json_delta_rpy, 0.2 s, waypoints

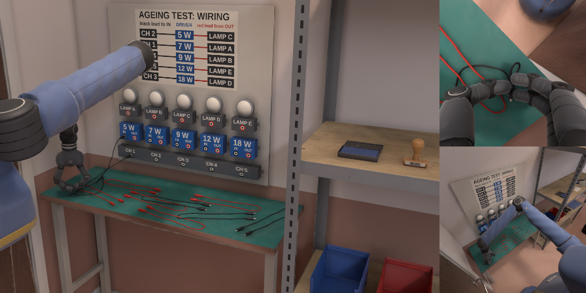R 652 166 25, -2 3 -100, -65 76 3, 0, tips 0 -14 159, 15 6 160, -15 11 161. Base. Camera -706 -1167 817, 86 41 -32, 43 -90 0

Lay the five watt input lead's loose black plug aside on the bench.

{"arm": {"position": {"x": -7.6, "y": 21.8, "z": -12.1}, "rotation": {"roll": 1.5, "pitch": -1.5, "yaw": 23.0}, "thumb": {"thumb_x": 0.0, "thumb_y": 11.7, "thumb_z": -7.3}, "index": {"index_x": 0.0, "index_y": -9.8, "index_z": -6.0}, "middle": {"middle_x": 0.0, "middle_y": -10.9, "middle_z": -6.1}}, "base": {"forward": 0.0, "left": 0.1, "turn_left": 0.0}}
